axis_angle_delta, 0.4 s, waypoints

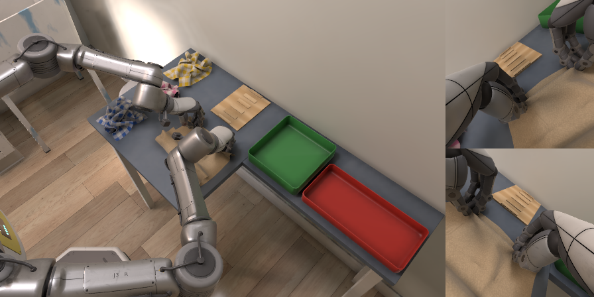R 727 -140 14, 4 9 -100, 98 17 5, 0, tips 18 46 132, 24 60 135, 7 61 133, -11 59 131. L 735 -6 14, 3 -9 -100, -98 17 -5, 0, tips 18 -47 132, 24 -61 134, 7 -61 133, -11 -59 131. Base. Camera 336 -660 968, 35 44 -83, 72 -69 -7

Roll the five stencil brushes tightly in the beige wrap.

right position: -0.1 -0.1 -0.2; rotation: -0.22 0.94 -0.25 0.4; gripper: 0.0; thumb: 0.1 1.8 -0.8; index: -0.1 -1.2 -0.5; middle: -0.1 -0.4 -0.1; ring: 0.0 -0.2 0.0
left position: -0.1 0.0 -0.1; rotation: 0.42 0.89 0.21 0.5; gripper: 0.0; thumb: 0.1 -1.6 -0.7; index: -0.2 1.1 -0.4; middle: -0.1 0.4 -0.1; ring: 0.0 -0.1 0.0
